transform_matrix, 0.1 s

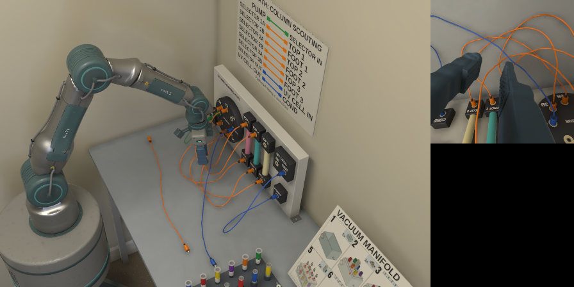R 556 -111 176, 10 -3 -99, 59 81 4, 30. Base. Camera -201 -1169 1451, 44 58 -69, 79 -61 0
matrix: -0.801 0.591 0.098 0.556 0.592 0.806 -0.027 -0.111 -0.095 0.036 -0.995 0.176; gripper: 0.030
base: 0.000 0.000 0.000

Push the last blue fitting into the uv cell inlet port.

matrix: -0.695 0.708 0.128 0.525 0.710 0.703 -0.039 -0.146 -0.118 0.064 -0.991 0.164
